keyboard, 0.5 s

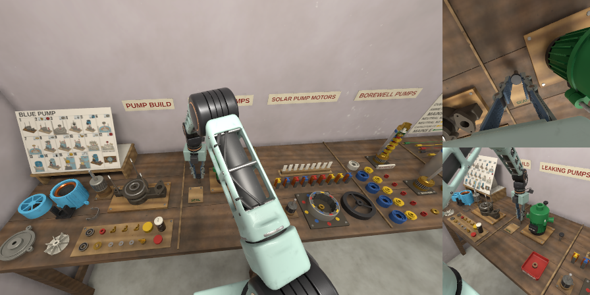R -116 708 593, 1 100 -1, 100 -1 -2, 25. Base. Camera 779, 0 66 75, 100 0 0

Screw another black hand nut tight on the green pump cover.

> d10 r72 s3 q53 x6
